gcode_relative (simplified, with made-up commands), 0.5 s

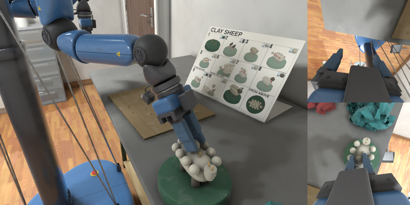R 291 -567 132, 26 -46 -85, -87 -50 1, 26. L 176 217 201, -7 0 -100, 0 -100 0, 94. Base. Camera 59 -916 454, 32 82 -47, 92 -38 -4

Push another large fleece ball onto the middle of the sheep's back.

T1 G91 G1 X0.0 Y0.0 Z-0.5 A-0.3 B-0.1 C0.0 S40.5
